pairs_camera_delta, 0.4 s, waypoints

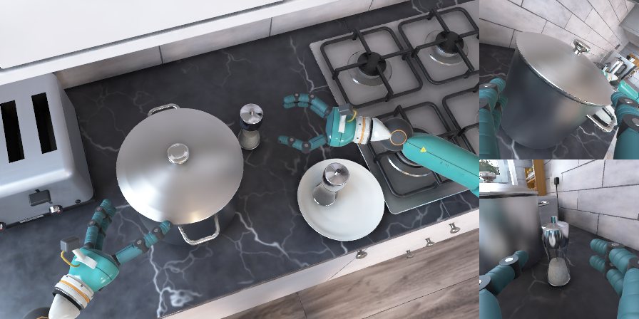R 107 -86 1025, -98 -14 11, 17 -90 40, 77, tips 0 -48 145, 12 47 147, -12 47 146. L -193 108 847, 49 -68 55, 83 16 -54, 126, tips 0 75 145, 12 -74 147, -12 -74 147. Camera 1015, 3 -41 -91

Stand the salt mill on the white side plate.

R: position x=-10 y=+0 z=-1 rotation rx=+0.0 ry=-0.3 rz=-0.3 grip=-2 thumb thumb_x=+0 thumb_y=+2 thumb_z=+0 index index_x=+0 index_y=+0 index_z=+0 middle middle_x=+0 middle_y=-2 middle_z=+0 | L: position x=+0 y=+0 z=+0
